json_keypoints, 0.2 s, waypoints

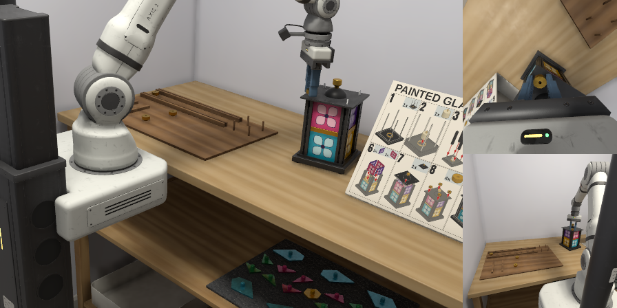R 560 -211 204, 0 1 -100, 62 78 1, 26. Base. Camera -669 -1005 626, 70 60 -39, 67 -74 6
{"arm": {"points": [560.2, -212.2, 324.4, 546.1, -229.3, 204.3, 574.7, -193.4, 204.6]}, "base": [0.0, 0.0, 0.000]}

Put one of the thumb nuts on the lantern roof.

{"arm": {"points": [560.2, -212.1, 323.2, 552.7, -217.7, 203.1, 568.3, -204.9, 203.2]}}
